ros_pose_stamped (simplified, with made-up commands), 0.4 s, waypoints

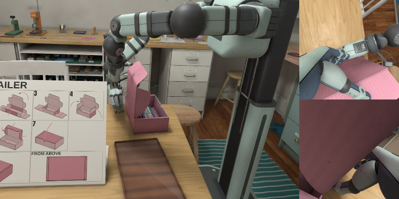R 508 19 784, -22 24 -95, 1 97 24, 53, tips 12 6 104, 18 72 105, 3 72 105, -11 72 102. L 501 43 949, -54 -75 -38, -53 -4 84, 81, tips 12 11 103, 18 -87 105, 3 -90 106, -11 -90 102. Base. Camera 514 985 1271, -12 -90 -41, -99 10 6
right_pose: {position: {x: 0.5078, y: 0.0194, z: 0.7836}, orientation: {x: 0.010, y: -0.986, z: -0.121, w: 0.110}}
right_gripper: {position: 0.0531}
right_thumb: {thumb_x: 0.0124, thumb_y: 0.0061, thumb_z: 0.1043}
right_index: {index_x: 0.0179, index_y: 0.0718, index_z: 0.1051}
right_middle: {middle_x: 0.0032, middle_y: 0.0718, middle_z: 0.1053}
right_ring: {ring_x: -0.0109, ring_y: 0.0720, ring_z: 0.1024}
left_pose: {position: {x: 0.5008, y: 0.0432, z: 0.9491}, orientation: {x: 0.719, y: -0.413, z: -0.054, w: 0.556}}
left_gripper: {position: 0.0806}
left_thumb: {thumb_x: 0.0122, thumb_y: 0.0105, thumb_z: 0.1031}
left_index: {index_x: 0.0178, index_y: -0.0875, index_z: 0.1048}
left_middle: {middle_x: 0.0033, middle_y: -0.0896, middle_z: 0.1056}
left_ring: {ring_x: -0.0107, ring_y: -0.0900, ring_z: 0.1023}
base: {forward: 0.0000, left: 0.0000, turn_left: 0.000}

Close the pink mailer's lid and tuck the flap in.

right_pose: {position: {x: 0.5023, y: 0.0196, z: 0.7842}, orientation: {x: 0.014, y: -0.986, z: -0.120, w: 0.111}}
right_gripper: {position: 0.0535}
right_thumb: {thumb_x: 0.0122, thumb_y: 0.0061, thumb_z: 0.1044}
right_index: {index_x: 0.0179, index_y: 0.0712, index_z: 0.1051}
right_middle: {middle_x: 0.0033, middle_y: 0.0717, middle_z: 0.1052}
right_ring: {ring_x: -0.0109, ring_y: 0.0713, ring_z: 0.1024}
left_pose: {position: {x: 0.4882, y: 0.0440, z: 0.9452}, orientation: {x: 0.719, y: -0.410, z: -0.060, w: 0.558}}
left_thumb: {thumb_x: 0.0122, thumb_y: 0.0108, thumb_z: 0.1036}
left_index: {index_x: 0.0178, index_y: -0.0888, index_z: 0.1046}
left_middle: {middle_x: 0.0033, middle_y: -0.0898, middle_z: 0.1055}
left_ring: {ring_x: -0.0106, ring_y: -0.0901, ring_z: 0.1023}
base: {forward: 0.0000, left: -0.0001, turn_left: 0.000}
